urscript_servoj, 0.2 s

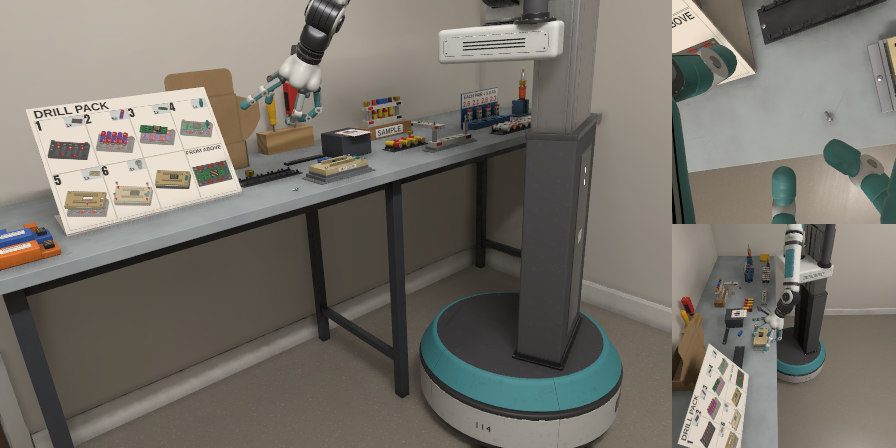R joints -64 41 100 -57 37 -67, 443 488 1017, 56 -1 -83, -83 5 -56, 72, tips 0 -59 147, 113 -37 129, 21 29 138, -21 29 139, -113 -37 129. Torso joints 815. Base. Camera -376 1472 1183, 54 -77 -34, -83 -55 -8
servoj([-1.1089, 0.7215, 1.7511, -0.9966, 0.6398, -1.1667])
rq_move(140)
set_thumb([0.000, -0.059, 0.147])
set_index([0.113, -0.037, 0.129])
set_middle([0.021, 0.029, 0.138])
set_ring([-0.021, 0.029, 0.139])
set_little([-0.113, -0.037, 0.129])
set_torso([0.815])
set_base([0.000, 0.000, 0.0000])

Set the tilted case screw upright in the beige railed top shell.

servoj([-1.1060, 0.7431, 1.7291, -0.9644, 0.6443, -1.1384])
rq_move(168)
set_thumb([0.000, -0.047, 0.146])
set_index([0.113, -0.036, 0.129])
set_middle([0.015, 0.021, 0.132])
set_ring([-0.015, 0.021, 0.133])
set_little([-0.112, -0.037, 0.129])
set_base([0.000, 0.000, -0.0001])
